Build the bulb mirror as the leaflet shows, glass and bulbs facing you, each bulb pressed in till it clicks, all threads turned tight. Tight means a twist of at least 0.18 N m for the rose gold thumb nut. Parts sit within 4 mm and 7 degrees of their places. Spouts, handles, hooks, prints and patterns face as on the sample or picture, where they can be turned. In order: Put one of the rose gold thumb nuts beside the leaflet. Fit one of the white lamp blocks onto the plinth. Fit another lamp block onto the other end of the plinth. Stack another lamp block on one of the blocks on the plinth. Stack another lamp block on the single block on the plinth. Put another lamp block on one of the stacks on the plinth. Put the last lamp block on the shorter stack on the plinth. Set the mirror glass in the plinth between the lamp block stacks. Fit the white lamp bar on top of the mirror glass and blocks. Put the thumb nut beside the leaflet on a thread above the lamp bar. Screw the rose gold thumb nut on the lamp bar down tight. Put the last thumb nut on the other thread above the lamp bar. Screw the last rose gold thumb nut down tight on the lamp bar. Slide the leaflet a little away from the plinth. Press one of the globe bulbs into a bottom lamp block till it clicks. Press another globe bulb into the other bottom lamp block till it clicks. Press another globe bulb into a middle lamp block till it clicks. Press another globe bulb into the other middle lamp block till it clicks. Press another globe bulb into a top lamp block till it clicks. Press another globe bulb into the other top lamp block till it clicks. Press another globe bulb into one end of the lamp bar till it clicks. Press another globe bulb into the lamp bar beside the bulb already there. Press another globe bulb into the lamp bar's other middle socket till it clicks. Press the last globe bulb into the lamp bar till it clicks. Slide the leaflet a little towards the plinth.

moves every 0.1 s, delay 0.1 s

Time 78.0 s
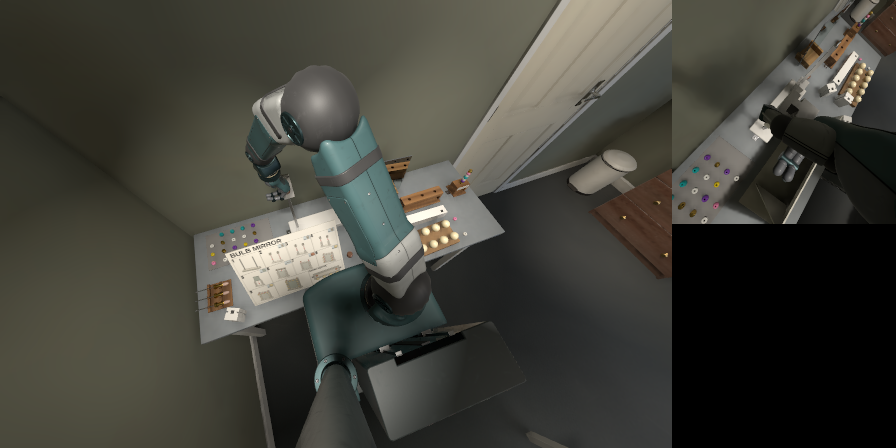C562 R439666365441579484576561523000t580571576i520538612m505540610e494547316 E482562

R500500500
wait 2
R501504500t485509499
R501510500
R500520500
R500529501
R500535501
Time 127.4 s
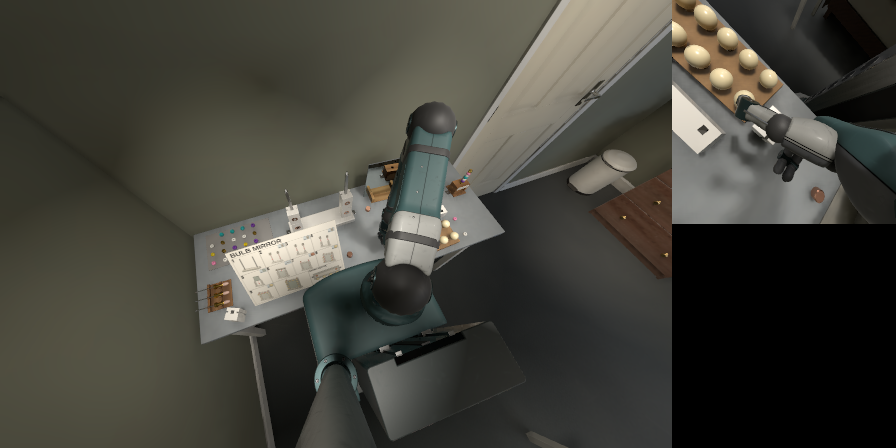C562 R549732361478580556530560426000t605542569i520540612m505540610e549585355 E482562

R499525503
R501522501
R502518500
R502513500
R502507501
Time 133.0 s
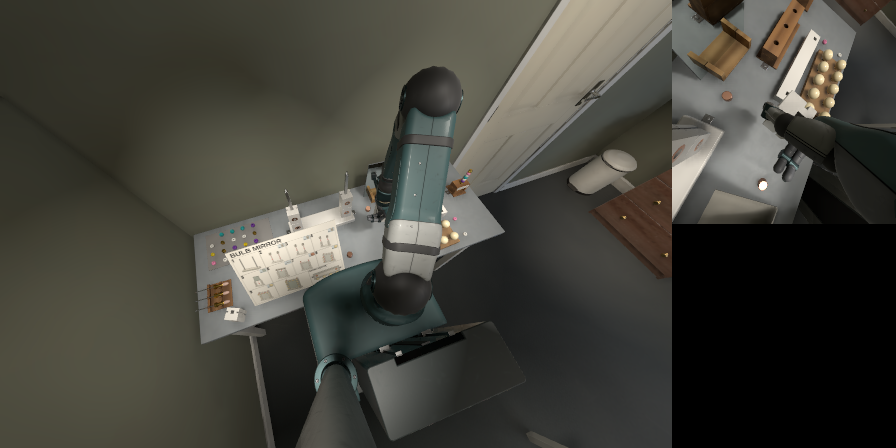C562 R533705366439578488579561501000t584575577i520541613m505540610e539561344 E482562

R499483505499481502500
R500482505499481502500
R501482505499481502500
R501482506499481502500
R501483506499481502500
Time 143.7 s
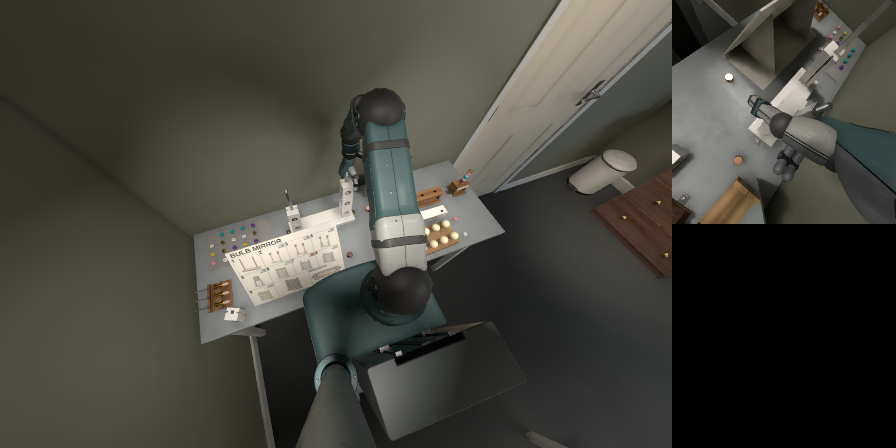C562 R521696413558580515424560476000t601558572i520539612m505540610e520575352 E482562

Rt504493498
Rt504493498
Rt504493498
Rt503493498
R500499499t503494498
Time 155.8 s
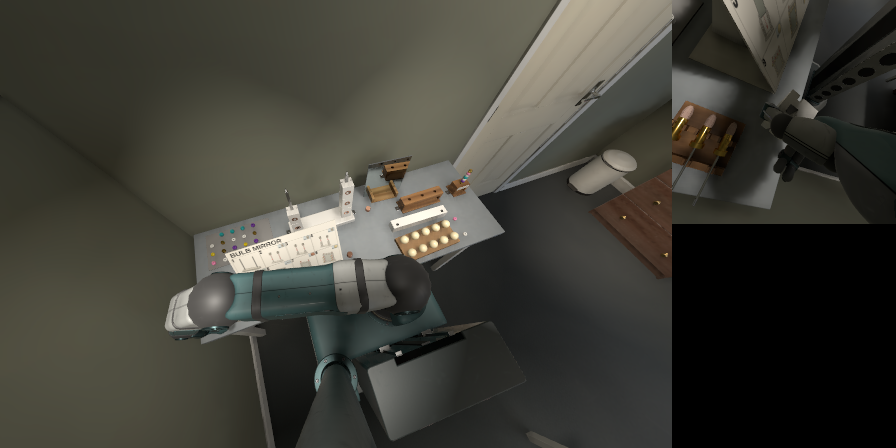C562 R382734266440580503580560495000t581572574i520542613m505540610e446607268 E482562

hold
hold
R500498502500502500500
R499496503500504500500
R497494506500507500500
R496491509500510501500
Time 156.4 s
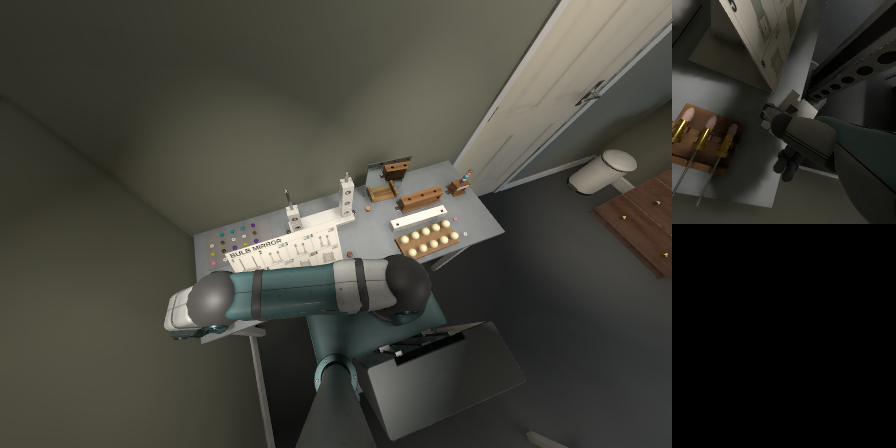C562 R382733267440580505579561493000t581572574i520541613m505540610e446606268 E482562

R495488513500514501500
R495486515500517501500
R495484516500519502500
R495484517500519502500
R496484517499519501500
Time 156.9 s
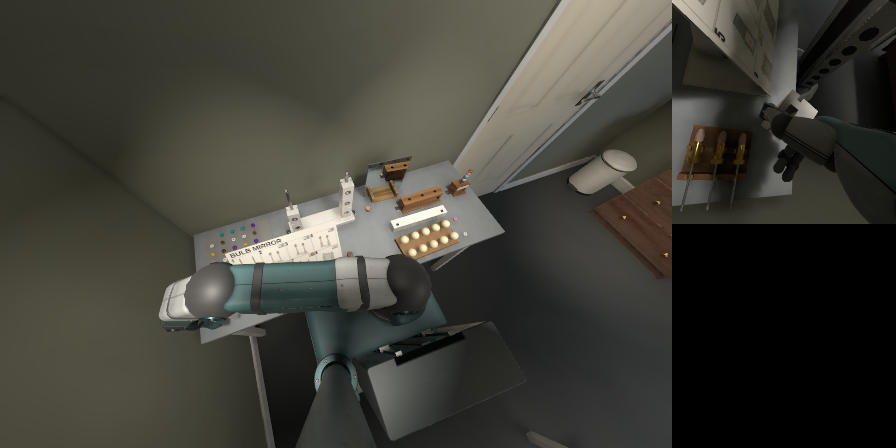C562 R379727274441578521573562472000t581572574i520541613m505540610e447602271 E482562

R496484518499519501500
R497485518499519502500
R498485518499519502500
R499484518499519502500
R499484518499519501500
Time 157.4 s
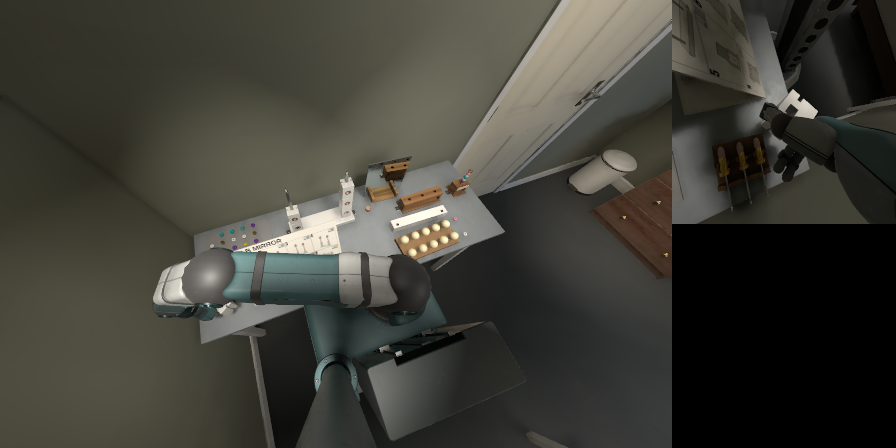C562 R377718284449577539556564448000t581572574i520541613m505540610e447596276 E482562

R500485518499519501500
R501486518499519501500
R501485518499519502500
R502485518499519502500
R503486518499519501500
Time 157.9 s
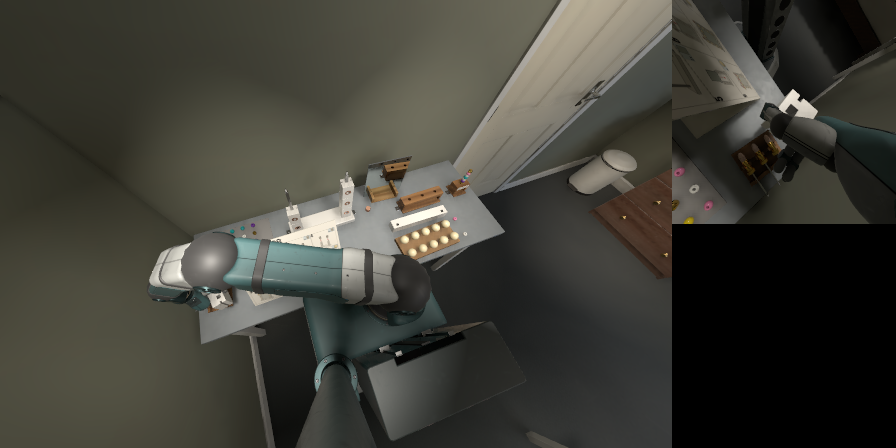C562 R378710294464577553532564430000t581571574i520542613m505540610e449591281 E482562

R503486517499519501500
R504487517498519501500
R504486516498519501500
R505487516498519501500
R505487516498519501500
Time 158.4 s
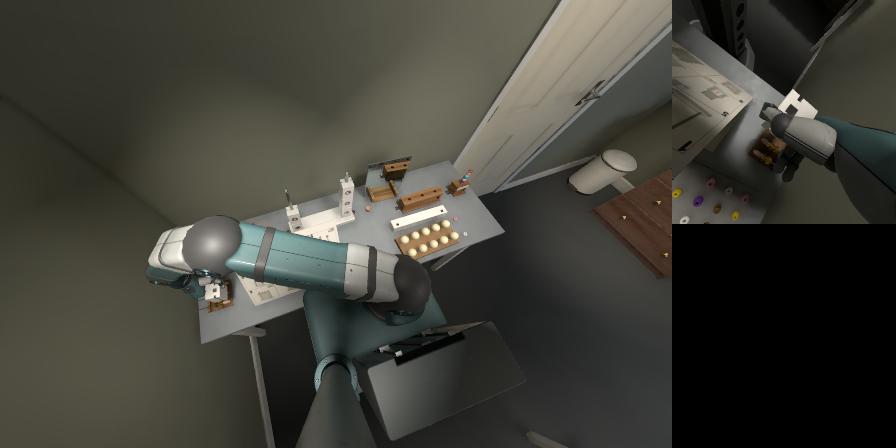C562 R380703304483578561504562422000t581572574i520541613m505540610e451586286 E482562

R506487515498519501500
R507487515498519501500
R507487515498519502500
R507488514498519501500
R507487514498519501500
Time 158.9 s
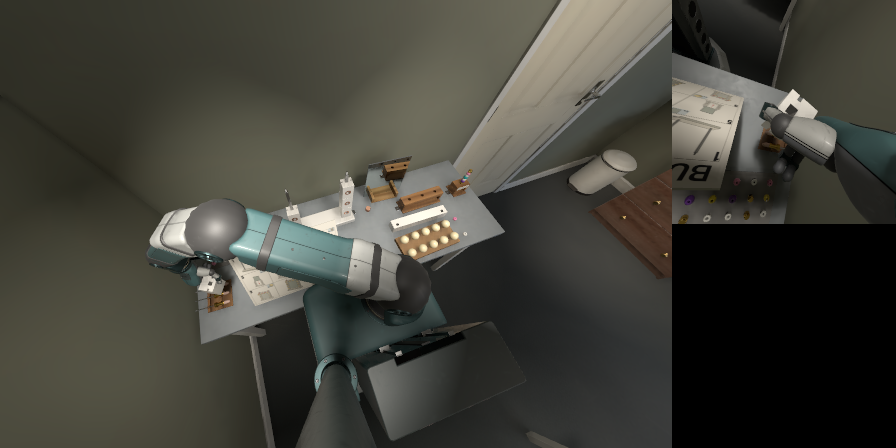C562 R384697312502579561474559424000t581572574i520541613m505540610e454580291 E482562

R508488513498518501500
R508488513498519501500
R508489512498519501500
R509489511498519500500
R509489511498519500500
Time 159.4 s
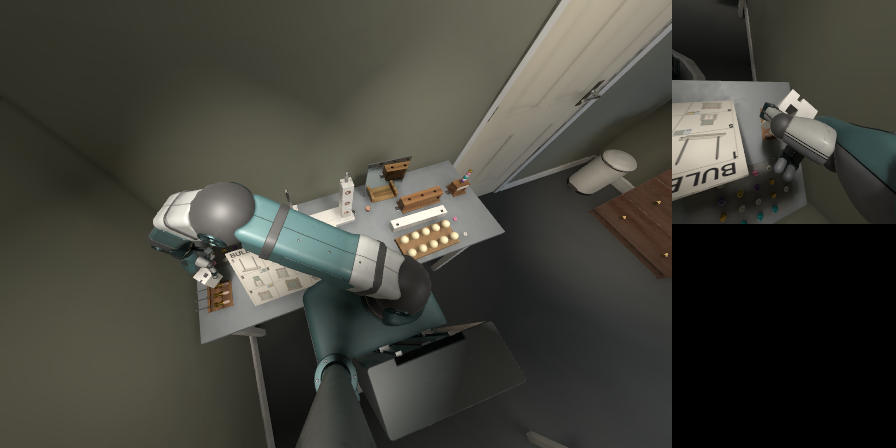C562 R389690319521582553447555435000t581572574i520541613m505540610e457575295 E482562

R508489510498519500500
R508490510498519500500
R509490510498519500500
R510490509498519500500
R510490509498519500500
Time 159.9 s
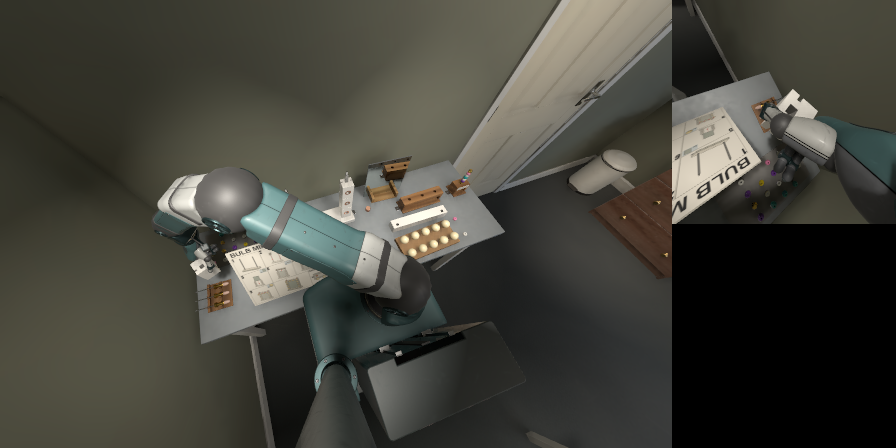C562 R394685324538584539428553456000t581571574i520541613m505540610e460571299 E482562

R509490509498519500500
R509491508498519500500
R509491508498519499500
R510491507497518499500
R510491507498519499500
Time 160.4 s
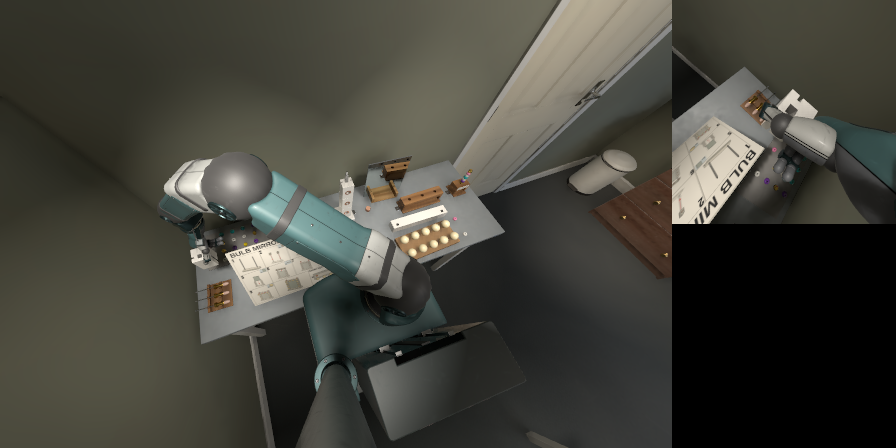C562 R400680328548585519416552482000t581572574i520541613m505540610e464567302 E482562

R510491507498519499500
R511491507498519499500
R511492507498519499500
R511492507498519499500
R512493506498518498500
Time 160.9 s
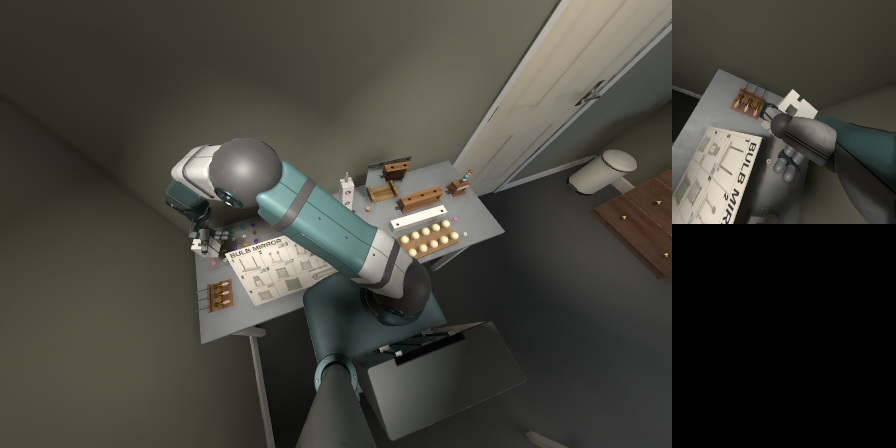C562 R405676331553585497416553510000t581572574i520541613m505540610e468563305 E482562

R513493506498518498500
R513493506498519498500
R513493507498519499500
R513494507499519499500
R513494506498519498500
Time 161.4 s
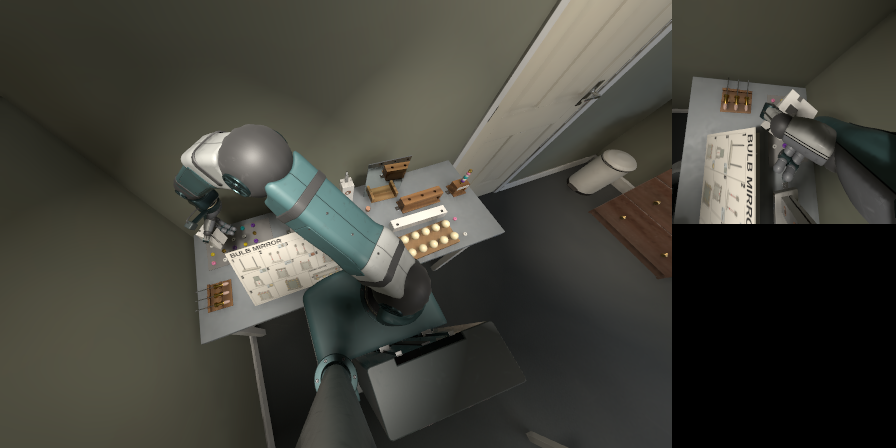C562 R412672334551583476426556536000t581572574i520542613m505540610e472560307 E482562

R513494506498519498500
R513493507499519499500
R513493506499519499500
R513494506499519498500
R512494506499518498500
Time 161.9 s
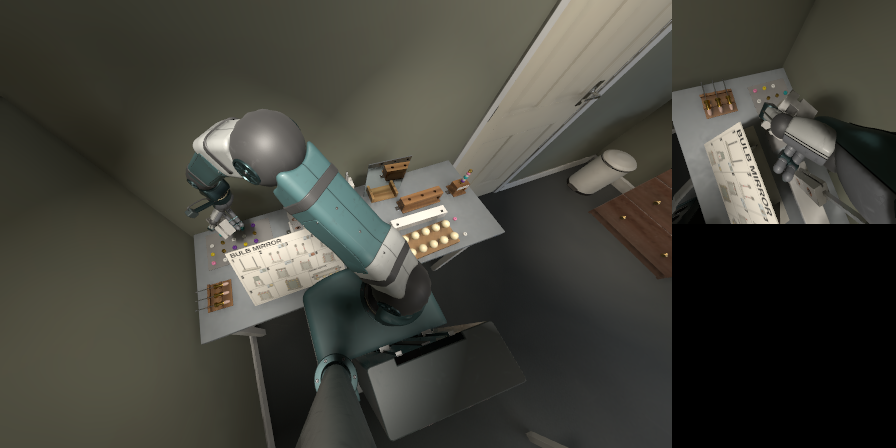C562 R419668336539580455447560560000t581572574i520541613m505540610e478555309 E482562

R511494506499517499500
R508496504500511499500
hold
hold
hold
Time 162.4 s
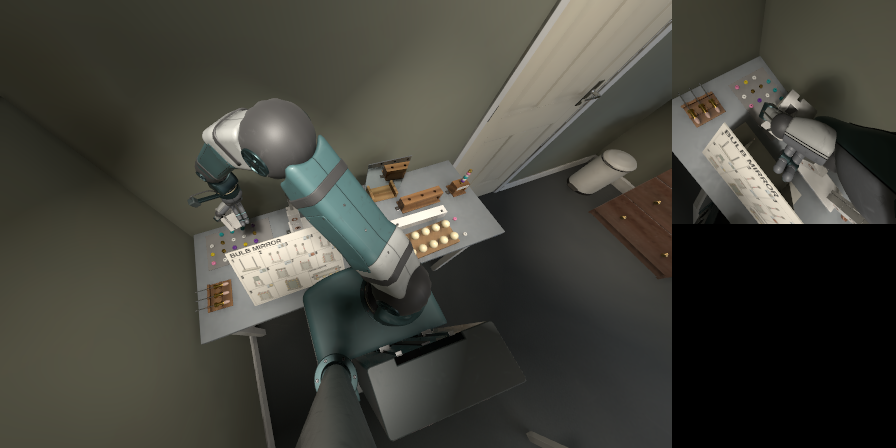C562 R423666338531579447461561569000t581572574i520541613m505540610e480553310 E482562

R505497503500508500500
R510494505500516499500
R513493507500519499500
R512494507500519499500
R511494507500519499500
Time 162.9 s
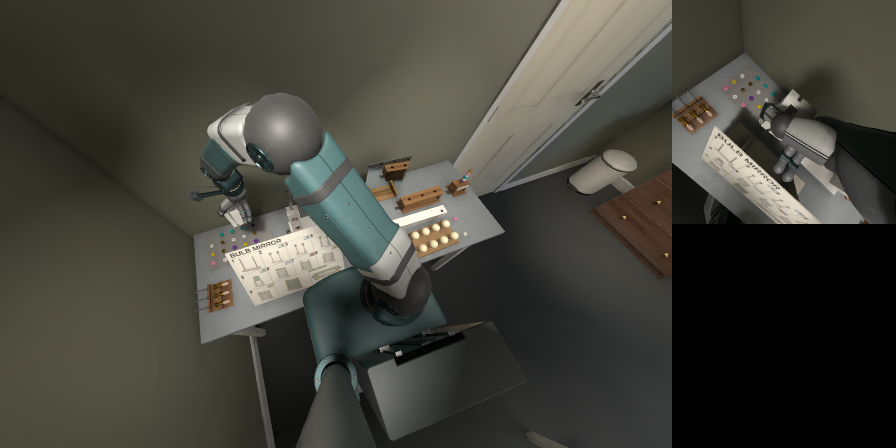C562 R426665340521579442475562575000t581572574i520541613m505540610e483551310 E482562

R511494507500519498500
R510493508500519499500
R510494508500519499500
R510493508500519499500
R510493508500519499500
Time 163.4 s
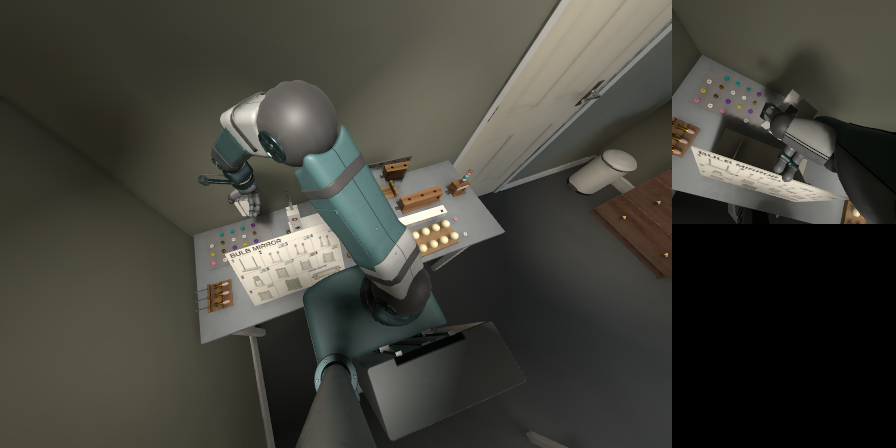C562 R430662344501578438504562578000t581571574i520542613m505540610e487548311 E482562

R510494509500519499500
R509494509501519499500
R508494509501519500500
R508494510501519499500
R508494510501518499500
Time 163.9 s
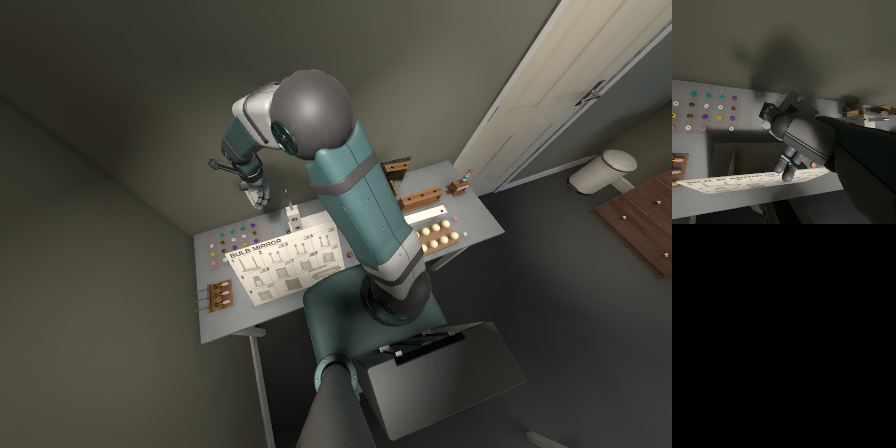C562 R435658349478579443536561571000t581572574i520541613m505540610e493545311 E482562

R508494510501518500500
R508495510501519500500
R507495511501519500500
R506495511501519500500
R506495511501519500500
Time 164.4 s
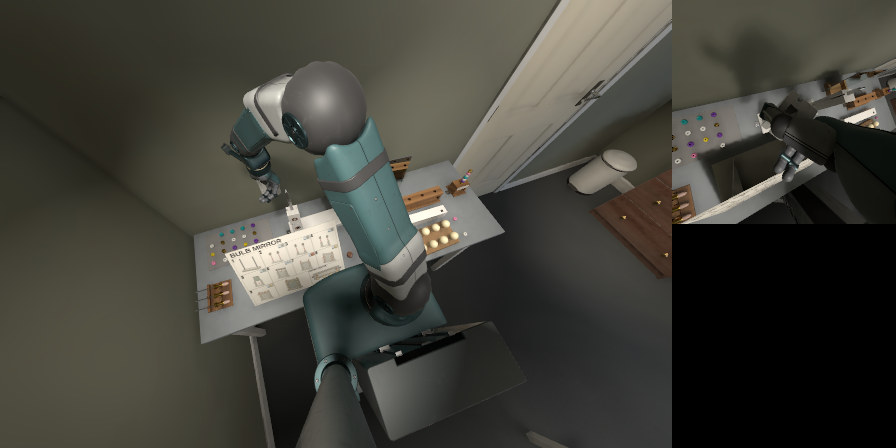C562 R438655356460580455558560555000t581572574i520541613m505540610e496543311 E482562

R505495511501519500500
R504496511501519500500
R503496510501518500500
R501497509501518500500
R500499507501515500500
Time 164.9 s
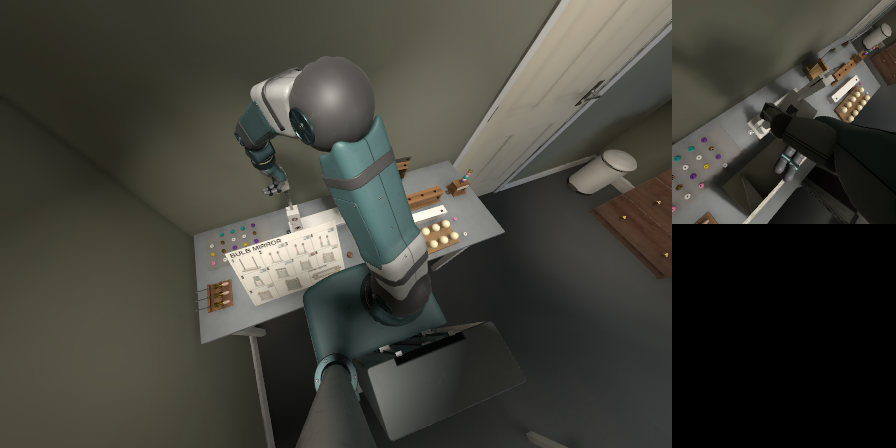C562 R440653362448580471573559534000t581572574i520542613m505540610e498543311 E482562

R500503505501511500500
R500507503
R500509501
R500506500
hold
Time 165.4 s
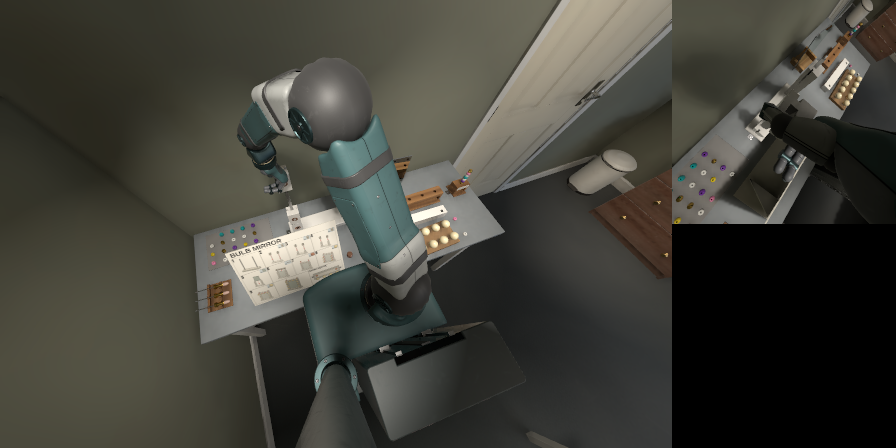C562 R440656365444581481577559522000t581572574i520541613m505540610e497544313 E482562

hold
R500499499500501500500
hold
hold
hold
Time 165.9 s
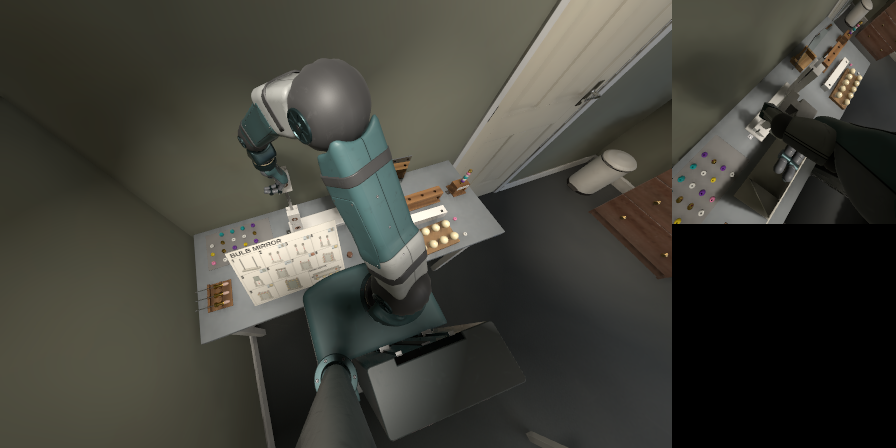C562 R440656364444581481578559522000t581572574i520541613m505540610e497544313 E482562

R501502501
R501504501499501499500
R501507500
R500509500
R500509500
R500508500
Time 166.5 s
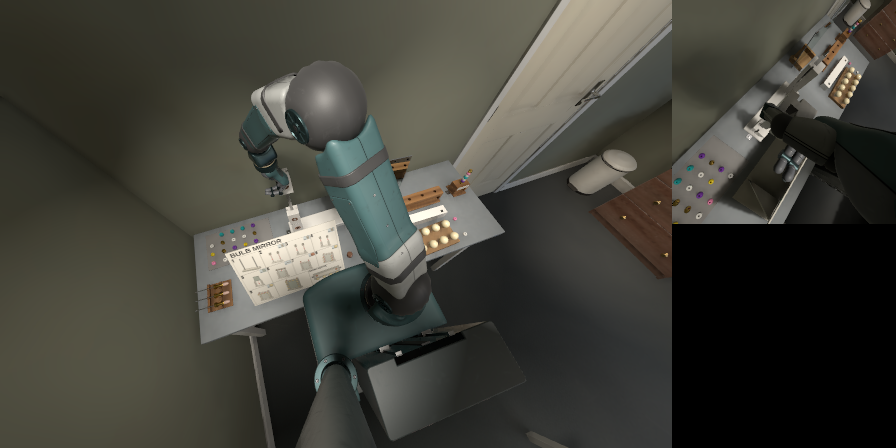C562 R440659365444581481578559521000t581572574i520541613m505540610e496545314 E482562

R500506500
R500504500
hold
hold
hold
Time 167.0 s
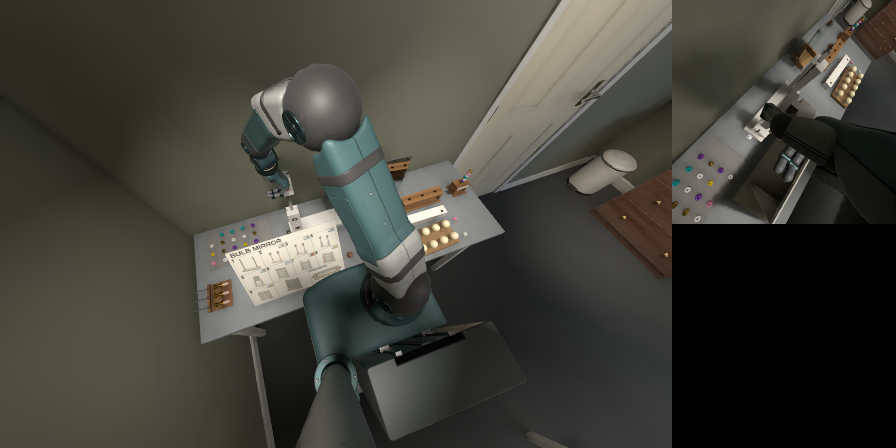C562 R440662365444581481578559521000t581572574i520542613m505540610e495546315 E482562

R500502500500501500500
R500505500
R500507500
R500507500
R501507500
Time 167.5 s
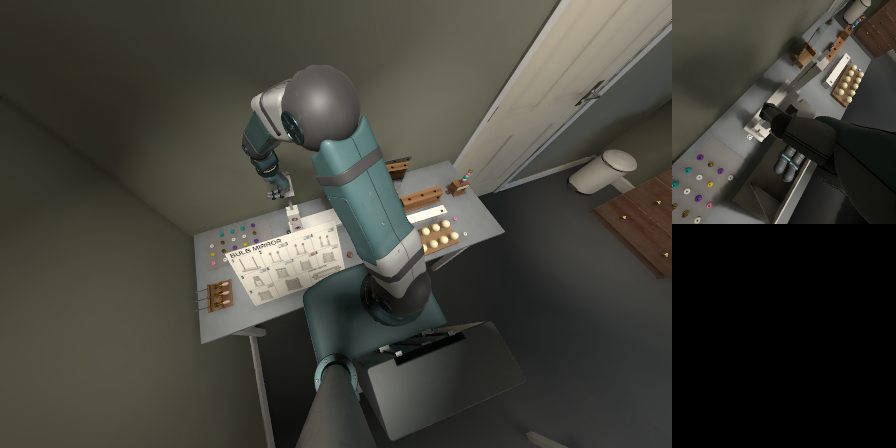C562 R440664365444581481578559520000t581572574i520541613m505540610e494547316 E482562

R501506500
hold
hold
hold
hold
R500504500
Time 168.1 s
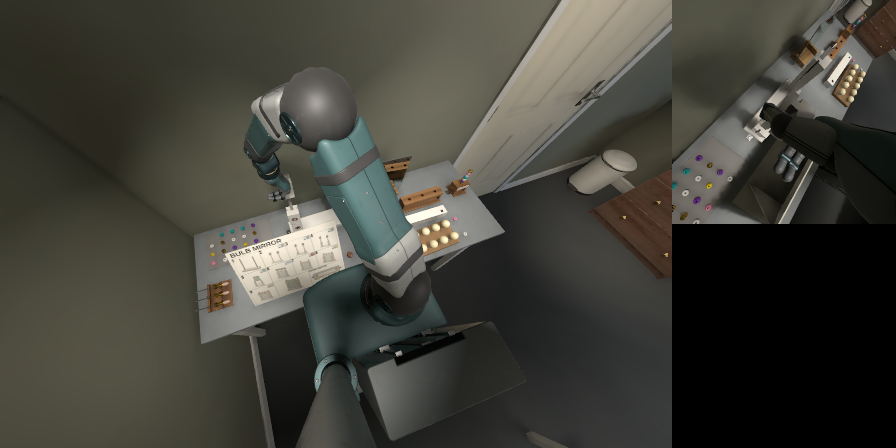C562 R440666365444581481578559520000t581572574i520541613m505540610e493548317 E482562

R500510500t484508500
R500520500
R500529500t484509500
R500535500
R501538501
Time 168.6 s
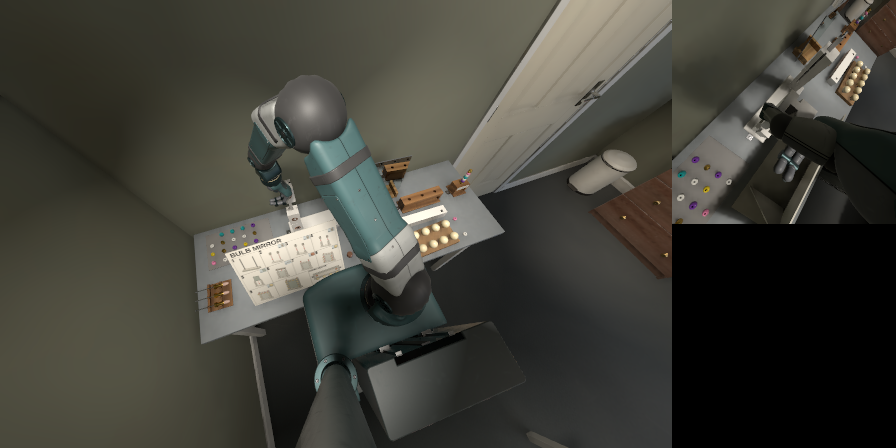C562 R440676365444581481579559520000t582571574i520541612m505540610e490552320 E482562

R501538502
R501535502
R502527502
R502519502
R502513502
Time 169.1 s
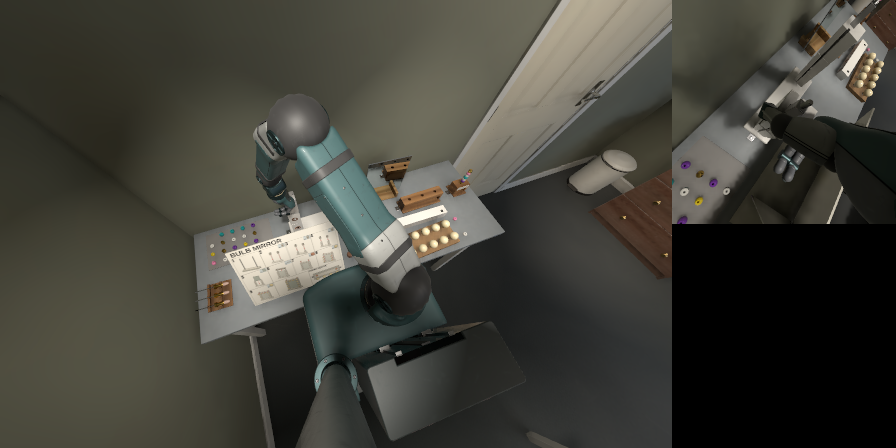C562 R440694365444581482578559520000t582571574i520541612m505540610e484563327 E482562

R502508502
hold
R501501503
hold
hold
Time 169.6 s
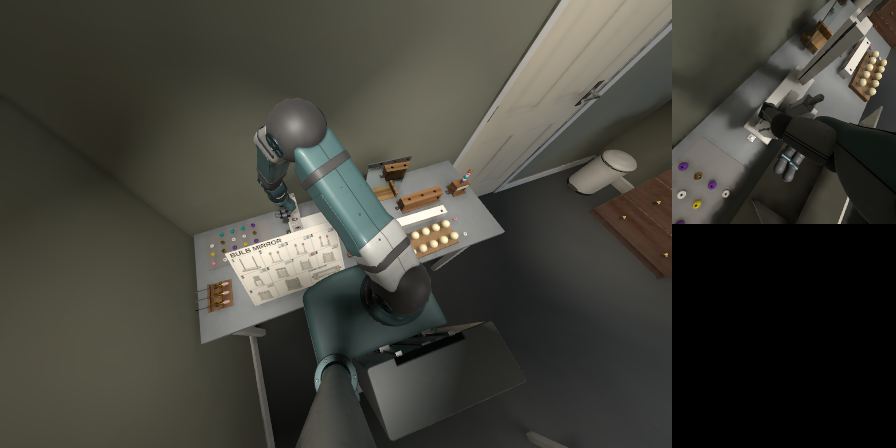C562 R440696365444581482578559520000t582571574i520541612m505540610e483564328 E482562

Rt509493500i500499500
Rt509493499i500499500
Rt509493499i500500499
Rt508493498i500501500
Rt507493498i500501500
Rt506493499
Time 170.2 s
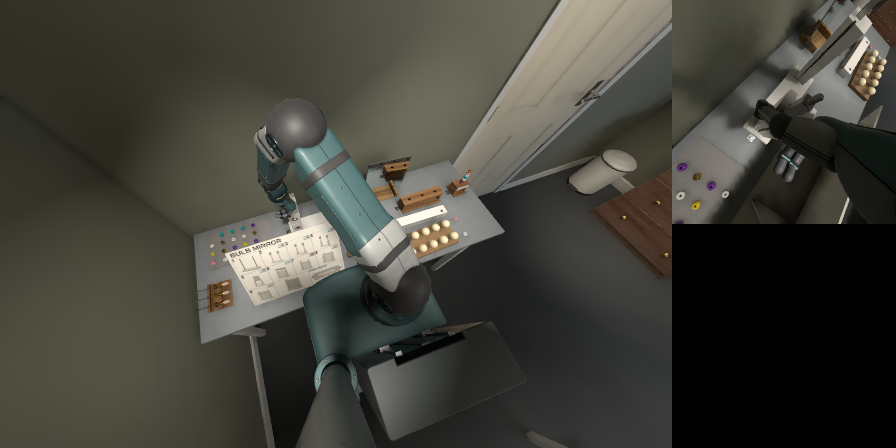C562 R440696365444581482579559520000t592564573i520540612m505540610e483565328 E482562

R501500503t505492499
Rt505492499
Rt505492498
Rt505492498
Rt504492498
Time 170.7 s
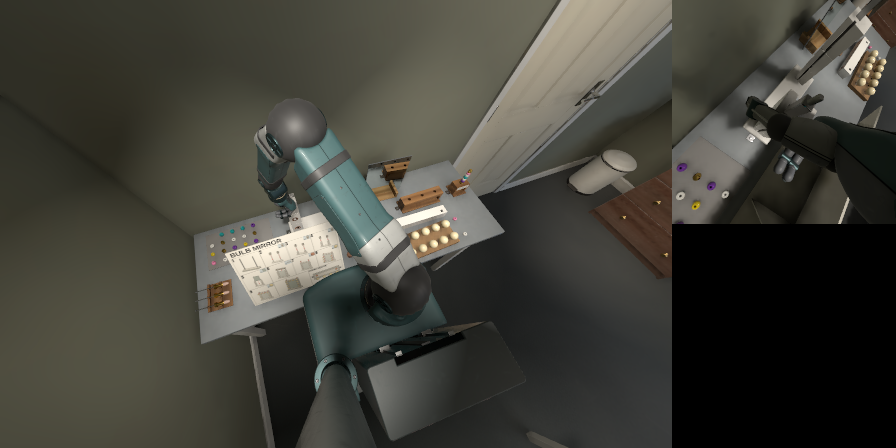C562 R440696365444581482579559520000t600552571i520540612m505540610e483565328 E482562

Rt504492498
Rt504492497
Rt504492497
R500497501t503492497
R501492500t503492497
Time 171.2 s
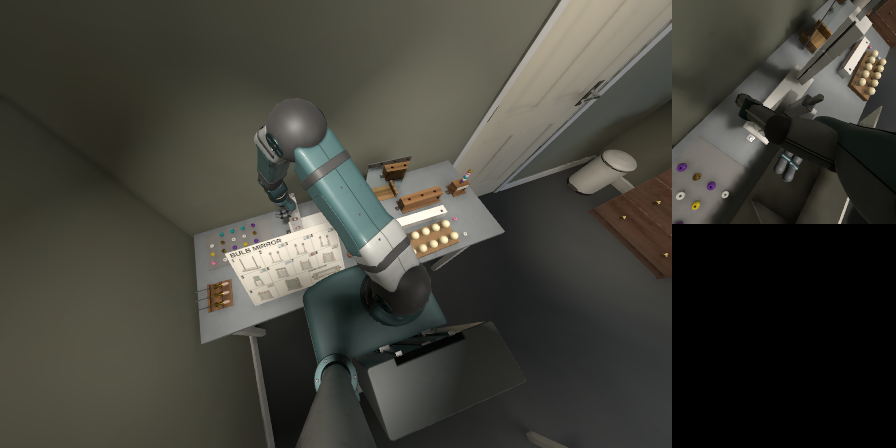C562 R440696365444581482579559520000t606541568i520540612m505540610e483565328 E482562

R500484498500498500500t502494498
R497477496
R491473494500497500500i500499500
R485473493500496500500t500502501
R480482491500495500500t500504502
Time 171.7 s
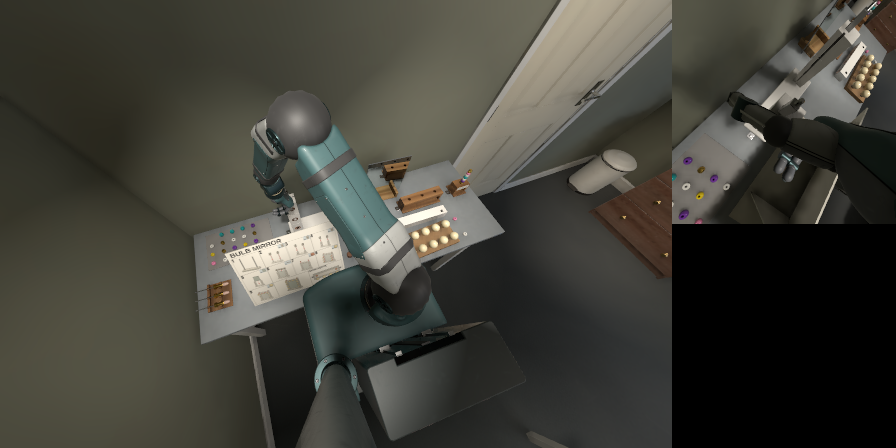C562 R438687363444581481578559522000t609533565i520541612m505540610e485559323 E482562

R479492490500495500500
R483499492500496500500t499505503
R489500496500497500500
hold
hold
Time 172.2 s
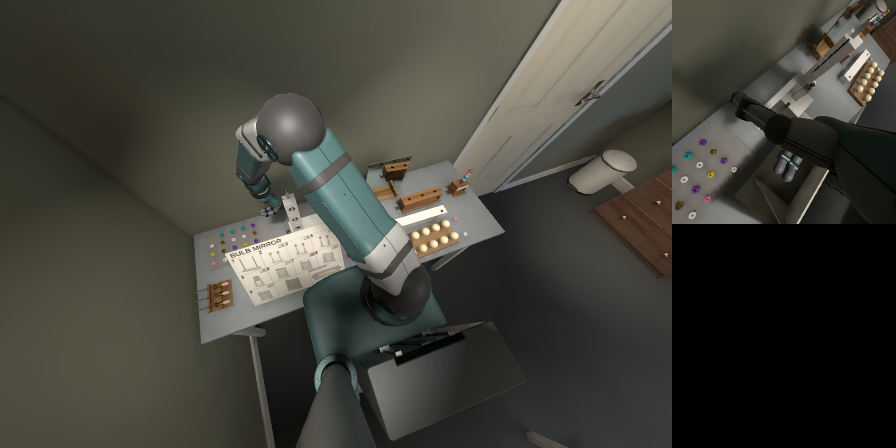C562 R430682358446581476576559528000t609538568i520540612m505540610e482558319 E482562

R500500500
hold
Ri500501500
Rt497492510i500508506m500500498
Rt481474532i500528514m500498489
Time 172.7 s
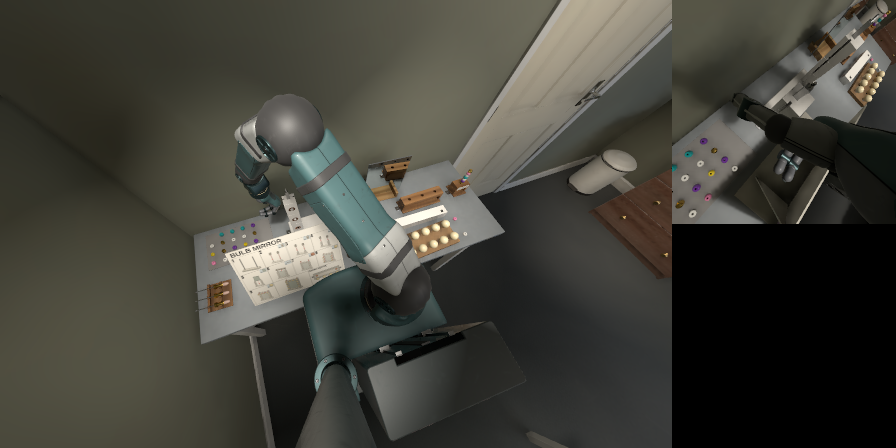C562 R429682358446581476576559528000t608539569i520541612m505540610e482558319 E482562

Rt455461547i499550514m501499476
Rt424459544i497551507m501503471
Rt428472525i495539498m501506477
Rt453486508
hold
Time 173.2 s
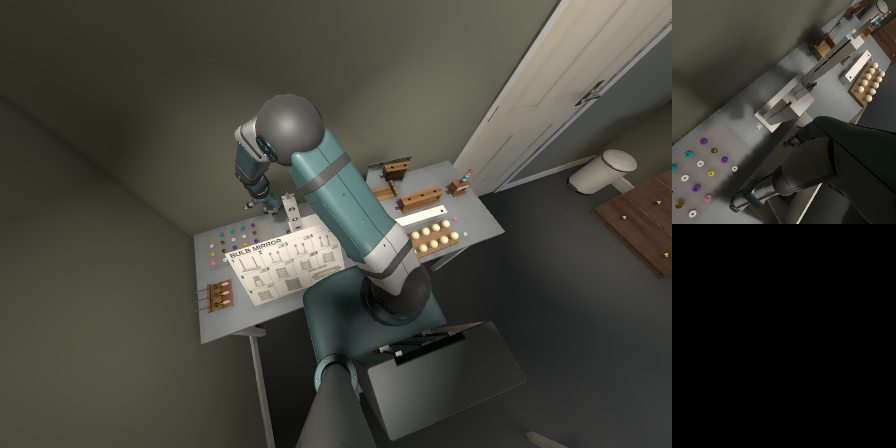C562 R429682358446581476576559528066t532490624i517601625m506542577e482558319 E482562

Rt489498499
Rm500500499
R501499500t494500500
R502496498
R504491497
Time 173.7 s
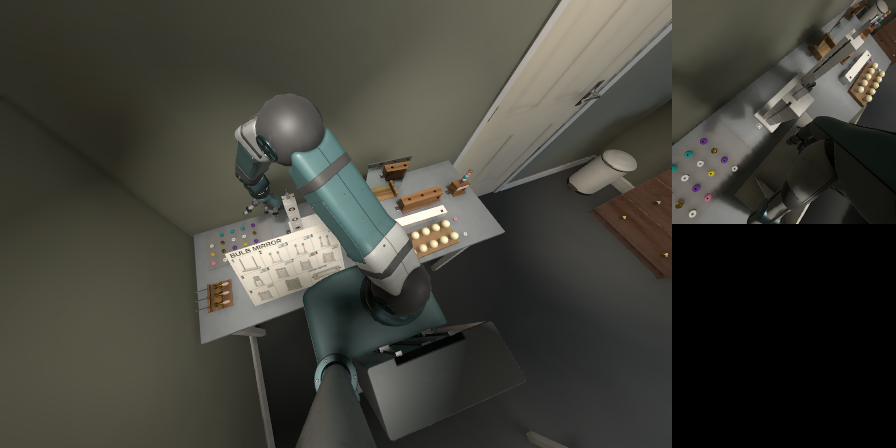C562 R430682358446581476576559528072t515487623i515605624m506543574e483557319 E482562

R510484495500501500500
R517478495501502501500
R522475496501503501500
R523477498501503501500
R517484499
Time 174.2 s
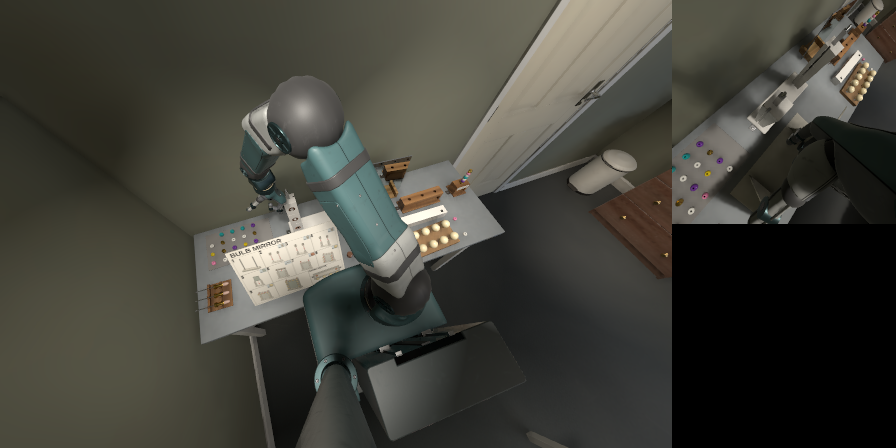C562 R437672356444580479576560526072t515487623i515605624m506543574e489550315 E482562

R510490500500501500500
R504495500500501500500
R502499500
hold
hold
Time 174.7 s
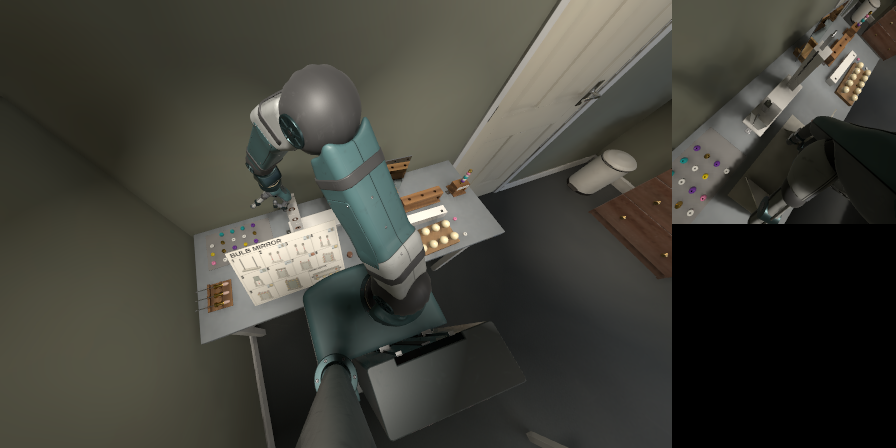C562 R441668356443580481576560525072t515487623i515605624m506543574e494545312 E482562

B499500500
B493500500
B482500500
B469500500
B457500500
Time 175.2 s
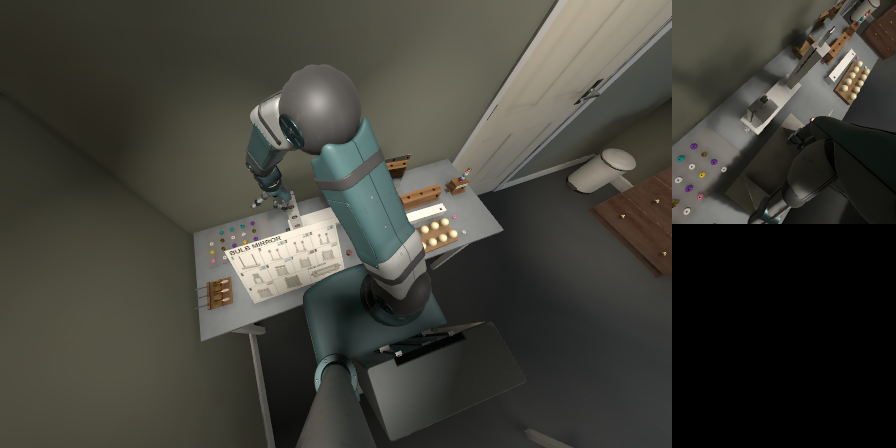C562 R441669356443580480576560525072t515487623i515605624m506543574e494545311 E482562

B448500500
B441500500
B437500500
B436500500
B438500501
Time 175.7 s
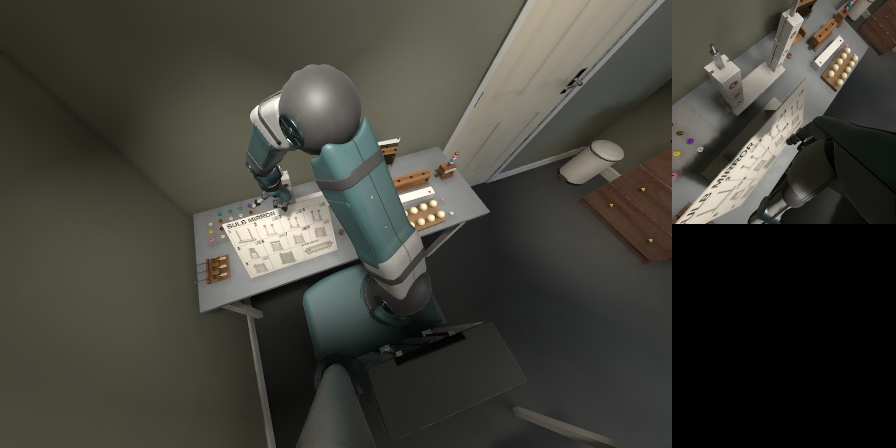C562 R441668356443580481576560525072t515487623i515605624m506543574e493545316 E482562

B443500501
B450500500
B459500500
B470500500
B483500500
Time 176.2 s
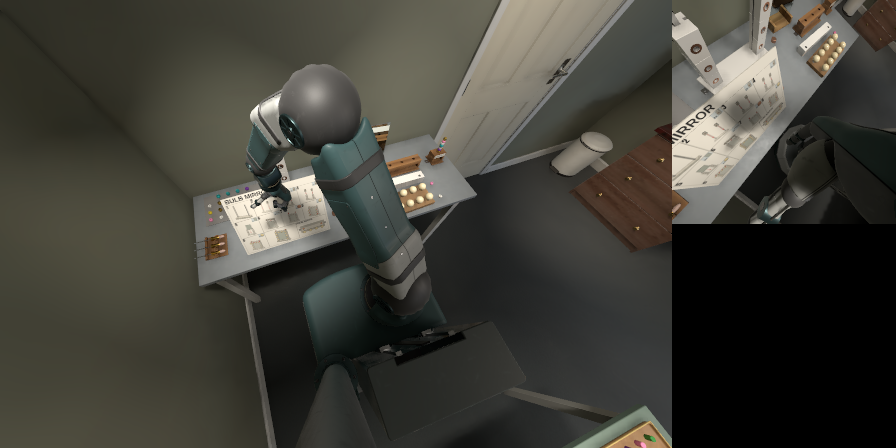C562 R441668356443580481576560525072t515487623i515605624m506543574e493545315 E482562

B495500499
B501500495
B501500488
B500500480
R501499499 B500500473
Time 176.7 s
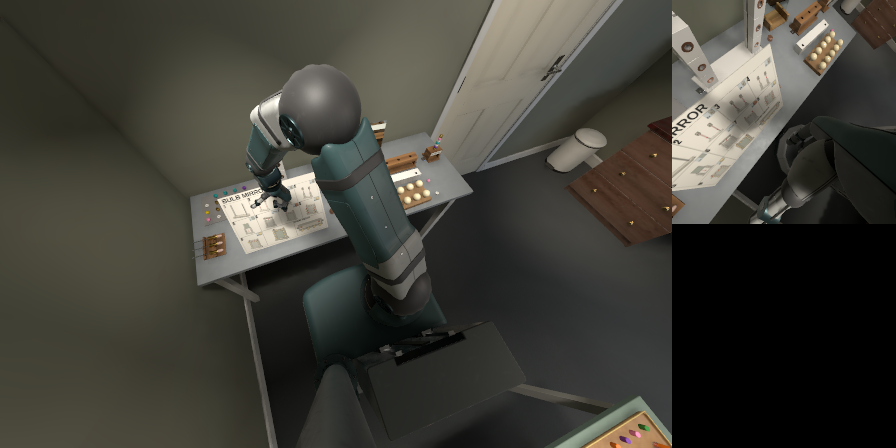C562 R441668356443580481576560525072t515487623i515605624m506543574e494545312 E482562

B500500467
B500500460
R501500501 B500500454
B500500449
B500500444
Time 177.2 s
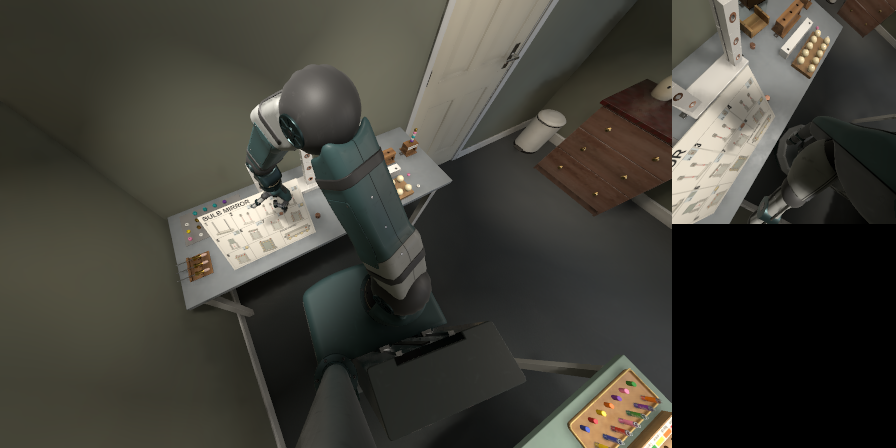C562 R441668356443580481576560525072t515487623i515605624m506543574e493545312 E482562

B500500438
B500500433
B500500430
B500500426
B500500423
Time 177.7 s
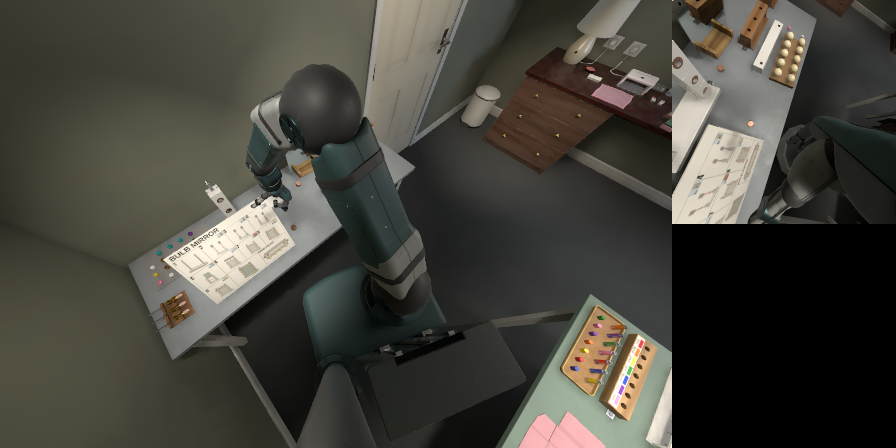C562 R441668356443580481576560525072t515487623i515605624m506543574e494545313 E482562

R501500501 B500500419
B500500418
B500500416
B500500415
B500500414
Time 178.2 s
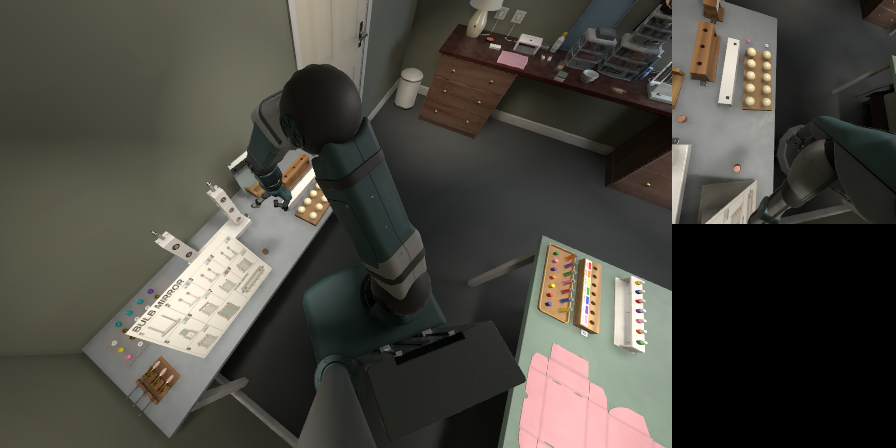C562 R442668356443580481576560525072t515487623i515605624m506543574e493545311 E482562

B500500414
B500500415
B500500417
B500500418
B500500420
